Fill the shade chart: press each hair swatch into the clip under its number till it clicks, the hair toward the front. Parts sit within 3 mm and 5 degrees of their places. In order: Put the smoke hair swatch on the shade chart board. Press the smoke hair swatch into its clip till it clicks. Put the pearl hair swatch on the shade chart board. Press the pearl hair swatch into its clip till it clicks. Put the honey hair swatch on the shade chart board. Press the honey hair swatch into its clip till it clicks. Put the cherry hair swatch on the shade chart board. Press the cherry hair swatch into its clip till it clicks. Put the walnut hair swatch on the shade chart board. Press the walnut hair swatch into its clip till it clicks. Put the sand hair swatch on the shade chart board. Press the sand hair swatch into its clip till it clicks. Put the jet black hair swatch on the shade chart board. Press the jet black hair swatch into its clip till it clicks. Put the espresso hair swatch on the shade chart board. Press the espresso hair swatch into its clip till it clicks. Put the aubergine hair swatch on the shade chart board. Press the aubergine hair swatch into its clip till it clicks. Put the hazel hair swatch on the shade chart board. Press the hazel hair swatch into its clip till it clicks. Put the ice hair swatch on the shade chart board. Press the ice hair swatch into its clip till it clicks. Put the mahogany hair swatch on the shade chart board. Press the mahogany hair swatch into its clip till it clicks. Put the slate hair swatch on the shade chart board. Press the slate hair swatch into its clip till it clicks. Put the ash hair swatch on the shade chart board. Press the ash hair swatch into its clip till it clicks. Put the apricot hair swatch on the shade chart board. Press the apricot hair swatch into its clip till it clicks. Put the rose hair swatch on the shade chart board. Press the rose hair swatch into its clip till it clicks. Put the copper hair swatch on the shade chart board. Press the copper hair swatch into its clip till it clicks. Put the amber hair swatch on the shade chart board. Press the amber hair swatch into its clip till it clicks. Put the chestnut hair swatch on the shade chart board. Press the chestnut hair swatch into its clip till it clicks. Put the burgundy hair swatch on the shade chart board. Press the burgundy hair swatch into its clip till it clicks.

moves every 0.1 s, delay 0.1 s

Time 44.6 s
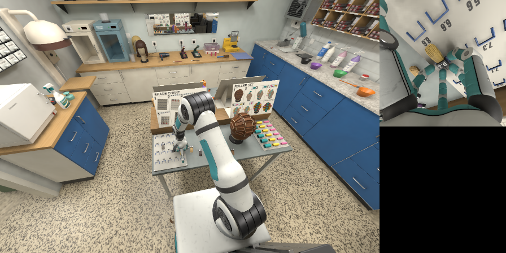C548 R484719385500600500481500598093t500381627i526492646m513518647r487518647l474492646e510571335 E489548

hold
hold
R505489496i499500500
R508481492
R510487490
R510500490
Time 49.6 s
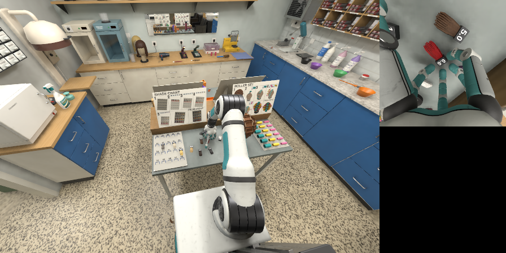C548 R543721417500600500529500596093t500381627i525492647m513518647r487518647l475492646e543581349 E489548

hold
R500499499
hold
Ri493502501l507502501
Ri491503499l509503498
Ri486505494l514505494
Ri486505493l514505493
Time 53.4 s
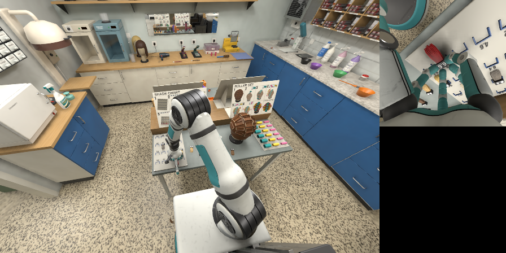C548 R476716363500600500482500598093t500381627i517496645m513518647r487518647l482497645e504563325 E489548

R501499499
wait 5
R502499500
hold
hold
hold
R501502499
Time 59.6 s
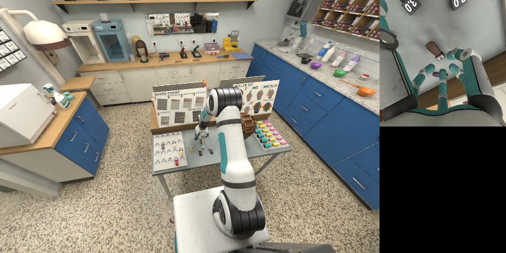C548 R525712413498599516488484598093t500381627i525492646m513518646r487518647l475492647e534569341 E489548

R502504501
hold
R501500499
R501500499
hold
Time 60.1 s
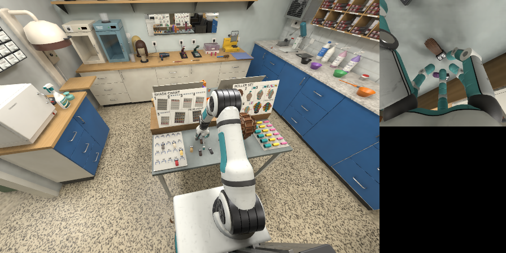C548 R526715415498599517489483598093t500381627i525492646m513518646r487518647l475492647e535572343 E489548

hold
hold
R500507499500499500500
R500514499
R500514500
R501509500
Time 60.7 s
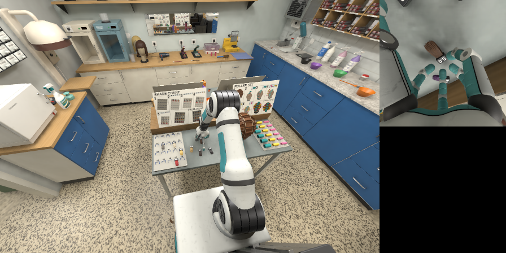C548 R526719415498599517488483598093t500381627i525492646m513518646r487518647l475492647e534574345 E489548

R501504499
hold
hold
Ri494502501l506502501
Ri491503498l509503499
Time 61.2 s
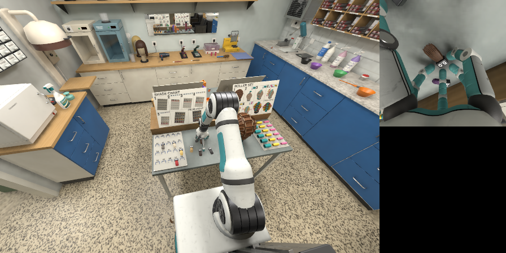C548 R526721415498599517488483598093t500381627i525492646m513518646r487518647l475492647e534576346 E489548

Ri486505493l514505493
Ri486505493l514505493
Ri487504492l514504492
Ri486502492l514502492
Rl514501492
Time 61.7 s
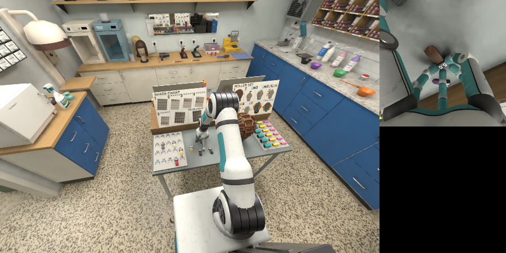C548 R526721415498599517488483598093t500381627i517497644m513518646r487518647l482497645e534576346 E489548

Rl514500492
hold
hold
R500495499
R498489499
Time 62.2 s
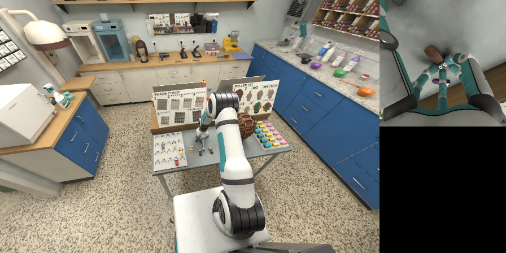C548 R526721415498599517488483598093t500381627i517497644m513518646r487518647l482496644e534576346 E489548

R491482500
R482477501500499500500
R469477502
R458479503500498500500
R452484503
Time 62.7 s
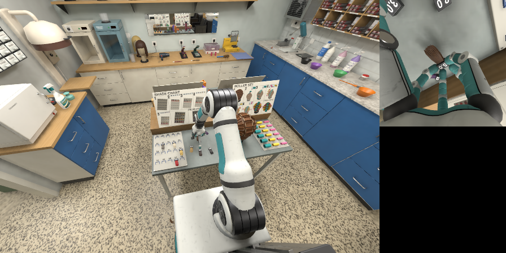C548 R515711415498599517487483598093t500381627i517497644m513518646r487518647l482496644e530571342 E489548

R450489503500498501500
R449494503500498501500
R449497503500498500500
R449499503500498500500
R449501503500498501500
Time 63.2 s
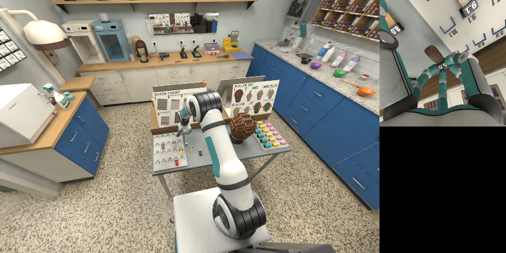C548 R488707417498599517484483597093t500381627i517497644m513518646r487518647l482496644e517573340 E489548

R449504503500498501500
R450506503
R454510502501498500500
R459512502
R471512501
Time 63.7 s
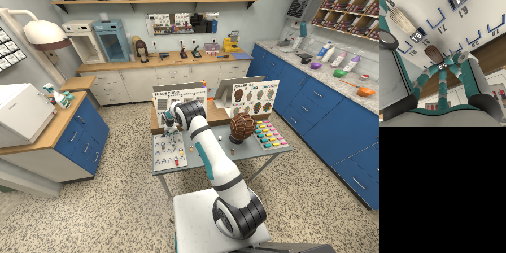C548 R461712419498599517480483597093t500381627i517497644m513518646r487518647l482496644e504584340 E489548

R483511501
R493508500
R499503500
R501500499
R501500499500500501500
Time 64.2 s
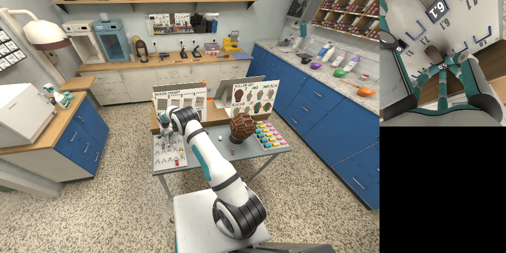C548 R454716419497599517480483597093t500381627i517497644m513518646r487518647l482496644e499592340 E489548

hold
hold
hold
R501502499500499500500
R501504499500498500500
R501504500500498500500
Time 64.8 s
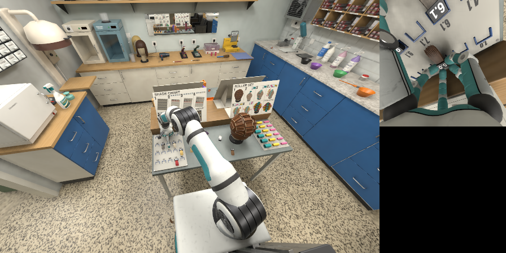C548 R454717419497599517479483596093t500381627i517497644m513518646r487518647l482496644e499592340 E489548

R501502500
R501501499
hold
hold
R501500499
hold
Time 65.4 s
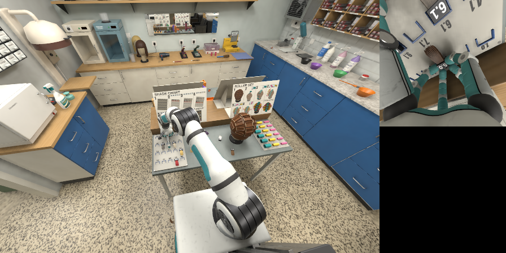C548 R453719419496599517478483596093t500381627i517497644m513518646r487518647l483497644e499593341 E489548

hold
Ri506498499l494498499
hold
Ri506498499l494498499
Ri506497499l493497500
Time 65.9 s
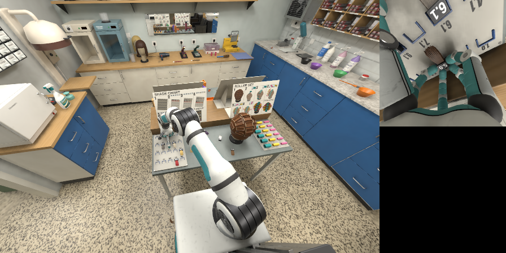C548 R453719419497599517478483596093t500381627i521496643m513518646r487518647l479495643e499594341 E489548

Ri505497502l495497502
Ri502497503l498498503
Ri499499502l501499502
Ri499499502l501499502
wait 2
R504488497495501499500
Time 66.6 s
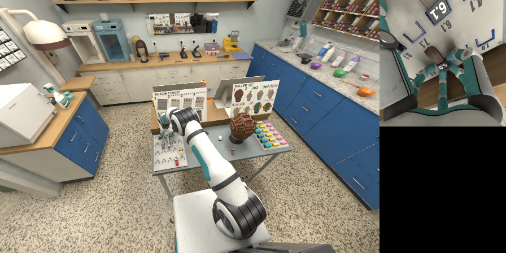C548 R453719419496599517478483596093t500381627i526492646m513518646r487518647l474492646e499594341 E489548

R508480494489502498500l501500501
R510486493488502498500
R510500493490501498500
R505507497
R501509502498501500500
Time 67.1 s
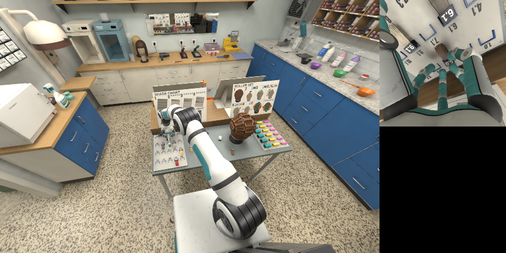C548 R457715416500600502480499598093t500381627i526492646m513518646r487518647l475492647e500595342 E489548

R500509502
R502510500m502504504
R503509498m502506504
R503508497m503508505
Rm503512506
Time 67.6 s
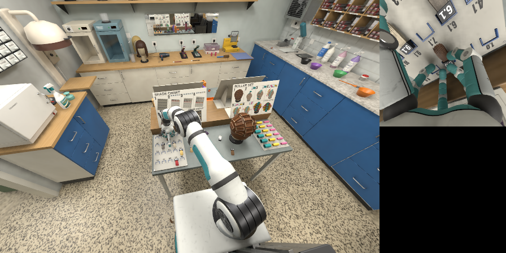C548 R456717418499600501481499598089t500381627i526492646m511513643r487518647l475492647e500599344 E489548

Rm504514506
R504506496m504516506
R505499494
R506491493m503516506
R511482492501501499500
R519476490m502502502
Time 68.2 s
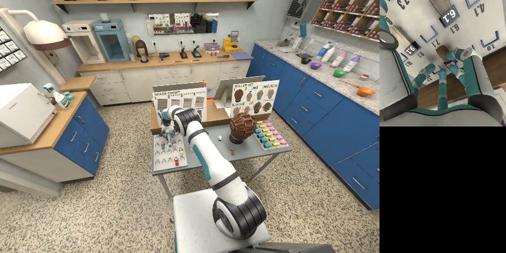C548 R457715416500600500481500598096t500381627i526492646m513524647r487518647l475492647e501596343 E489548

R532477485503503500500m500493500
R543484480504505500500m500490498
R549491476505507500500m499492498
R550497476505507500500
R550502476506507500500m499498499
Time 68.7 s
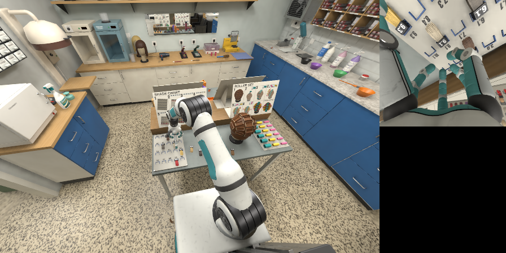C548 R475707408500600507488493599094t500381627i526492646m514520648r487518647l475492647e509574337 E489548

R549506477506507500500
R547510478505506500500
R542513480503505500500
R531514485502503500500
R520512491
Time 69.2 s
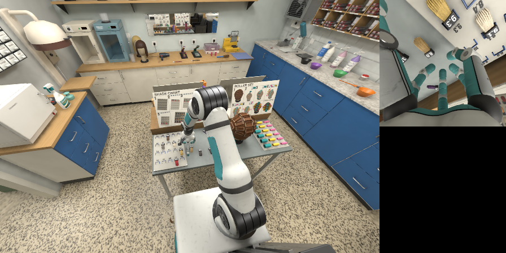C548 R500711397500599516500484599093t500381627i526492646m513519647r487518647l475492647e520564334 E489548

R510508495501501500500
R504504498
R501502499500500500500
hold
hold
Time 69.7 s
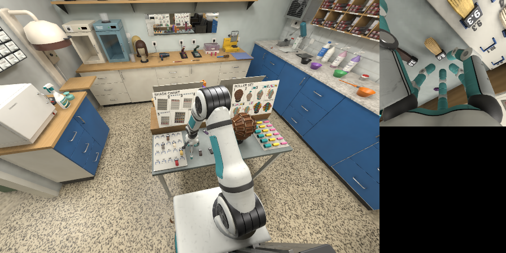C548 R506715395500598517501483598093t500381627i526492646m513519647r487518647l475492647e521565336 E489548

hold
R501507499
R500514498
R500514499
R501510499
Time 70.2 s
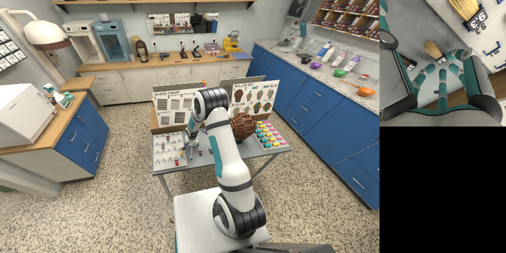C548 R505719394500599517501483599093t500381627i526492646m513519647r487518647l475492647e521567337 E489548

hold
hold
R501499499
hold
Ri493502501l507502501
Ri492502500l511504497
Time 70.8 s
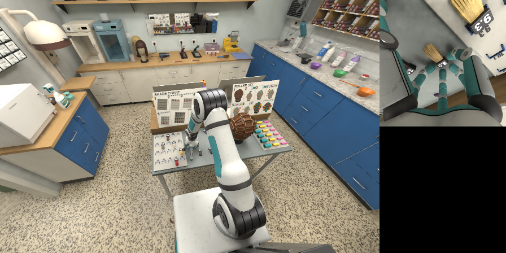C548 R505721394500598517501483598093t500381627i526492646m513519647r487518647l476492647e520569339 E489548

Ri486504493l514505493
Ri486505493l514505493
Ri486504493l514504492
Ri486503492l514501492
Ri486501492
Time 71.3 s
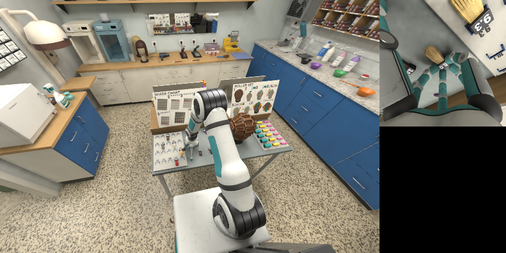C548 R505721394500598517501483598093t500381627i518496645m513519647r487518647l484498645e520569339 E489548

hold
hold
hold
R500494500
R498488502
R492481508500498500500
